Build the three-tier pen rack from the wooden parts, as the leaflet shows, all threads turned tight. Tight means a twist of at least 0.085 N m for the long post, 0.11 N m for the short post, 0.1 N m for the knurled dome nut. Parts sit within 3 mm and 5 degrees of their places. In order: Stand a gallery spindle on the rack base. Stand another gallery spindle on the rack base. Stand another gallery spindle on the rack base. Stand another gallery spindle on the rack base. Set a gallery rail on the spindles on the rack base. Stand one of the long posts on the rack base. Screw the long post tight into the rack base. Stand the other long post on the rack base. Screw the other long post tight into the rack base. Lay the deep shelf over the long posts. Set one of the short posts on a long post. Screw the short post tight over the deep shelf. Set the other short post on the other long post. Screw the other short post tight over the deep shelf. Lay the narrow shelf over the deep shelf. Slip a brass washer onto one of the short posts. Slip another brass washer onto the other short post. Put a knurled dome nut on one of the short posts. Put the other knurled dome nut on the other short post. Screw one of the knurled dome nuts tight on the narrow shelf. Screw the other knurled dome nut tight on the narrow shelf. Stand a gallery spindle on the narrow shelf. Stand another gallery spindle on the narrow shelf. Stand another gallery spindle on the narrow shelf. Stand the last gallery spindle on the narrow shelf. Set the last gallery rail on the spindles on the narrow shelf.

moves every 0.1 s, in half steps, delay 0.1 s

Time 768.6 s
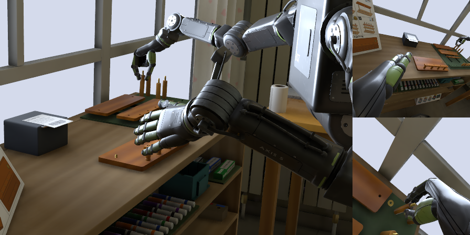C515 R473594743494600501404494526010t515532625i524558626m506557626r490540566l479539560e551550684 L513576513535557574592493462030t556396575i526356596m505346602r483356597l461379588e587573445

Rr500500497l501500497
R501490499m500498498
R501482499t501509498i499493498m500497499r500500497l501500497
R501476499t501508498r500500497
R501474496l500500498
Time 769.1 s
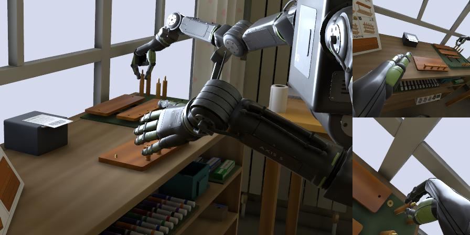C515 R473592744494600502404494526008t514535625i525557626m506559625r490540562l479539556e552549685 L513576513535557574592493462030t556396575i526356596m505346602r483356597l461379588e587573445

R501462482500496500500r500500497l500500498
R500452463500492500500
R499454435500488500500t502509497m500496498r500501497l500501498
R501466408500484500500t503510497i498493497l500501498
R502476395500482500500t503512496i498492497
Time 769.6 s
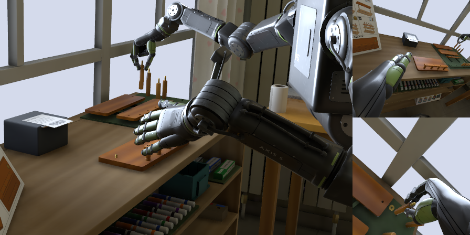C515 R473582733494600502402494520008t514535625i525557626m506559625r490540558l479540553e560554687 L513576513535557574592493462030t556396575i526356596m505346602r483356597l461379588e587573445

R500478394499482501500m500496498r500501499l500501499
R498480394497482500500l500501499
R498482394497480500500r500501499
R499480395497480500500i497492497r499501499l500501499
R499480395499480499500
